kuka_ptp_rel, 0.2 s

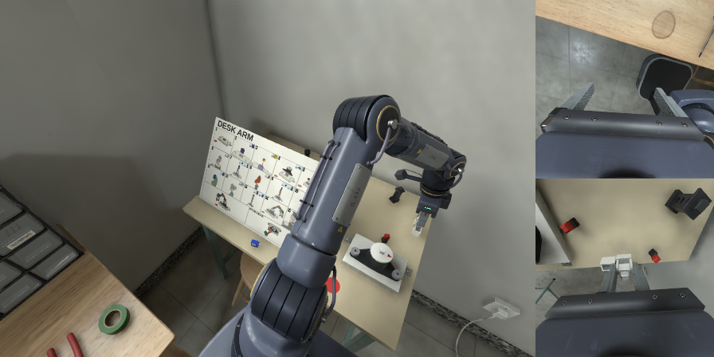R joints 86 33 -39 79 24 51 -125, -149 -678 75, -21 -1 -98, 1 -100 1, 27. L joints -28 -34 -50 112 -45 85 -7, 190 469 235, 0 0 -100, 17 -99 0, 110. Torso joints 422. Base. Camera 13 -67 715, 38 -56 -74, -83 -56 0

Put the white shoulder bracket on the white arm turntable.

R: PTP_REL {A1 -6.07, A2 -8.42, A3 -2.90, A4 9.57, A5 -4.85, A6 -2.02, A7 2.00}
R: GRIP(0.0)
